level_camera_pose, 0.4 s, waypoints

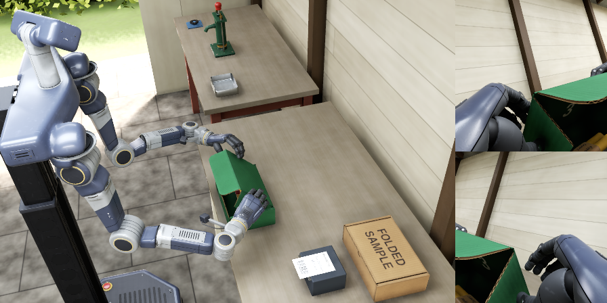R -10 1163 1186, 20 55 81, 55 -75 37, 33, tips 15 23 124, 21 70 125, 4 72 125, -12 66 122, -27 68 109. L -67 1173 1425, 52 56 -65, -66 74 11, 30, tips 14 -26 124, 20 -72 125, 4 -71 125, -12 -66 122, -27 -68 109. Base. Camera 1314, -5 62 78, 100 8 0
R497791546520555581555425537033t500500500i500500500m500500500r500500500l500500500 L483793606552556435434574511030t500500500i500500500m500500500r500500500l500500500 B500500500

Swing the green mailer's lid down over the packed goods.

R488774545523566571560432543045t501493500i500507500m500505500r500511500l500511500 L482792606542574448426561527029t501499499i500502500m500500499
